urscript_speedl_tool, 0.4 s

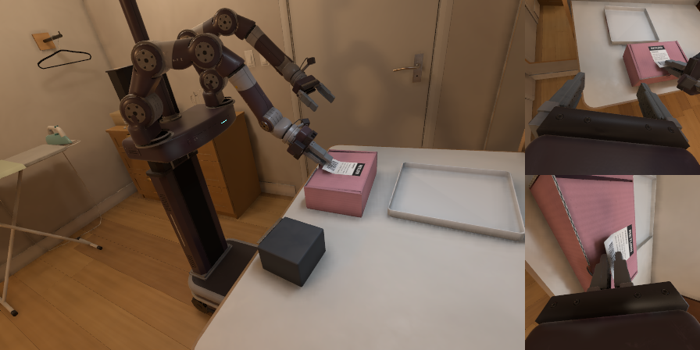R 130 402 746, 69 62 -38, 54 -79 -30, 12. L 180 291 1009, 52 61 -59, -75 0 -66, 94. Base. Camera 502, -9 48 87, 98 18 0

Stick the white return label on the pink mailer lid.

speedl(in_tool([0.000, -0.015, -0.053, 0.05, 0.01, 0.02]), a=5) # right
rq_move(233) # right
speedl(in_tool([0.000, 0.000, 0.000, 0.00, 0.00, 0.00]), a=5) # left
rq_move(0) # left
set_base([0.000, 0.000, 0.000])
